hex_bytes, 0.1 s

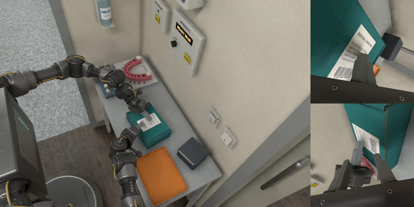R -28 988 575, 41 45 79, -42 87 -28, 46. L 23 1031 662, 65 67 -35, 59 -74 -32, 0. Base. Camera 1122, 4 80 60, 100 -5 0

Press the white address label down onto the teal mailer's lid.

8667C87678008008009497F97F3816800800800FF8800800800
